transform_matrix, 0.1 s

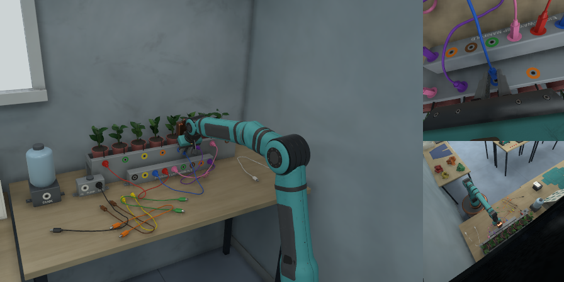R 895 -95 118, 56 -10 -82, 18 98 0, 16. Camera -440 917 910, 68 -61 -40, -65 -76 5
matrix: -0.807 0.178 0.563 0.895 0.145 0.984 -0.104 -0.095 -0.573 -0.002 -0.820 0.118; gripper: 0.016

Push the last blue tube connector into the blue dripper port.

matrix: -0.807 0.178 0.563 0.899 0.145 0.984 -0.104 -0.095 -0.572 -0.002 -0.820 0.118; gripper: 0.000
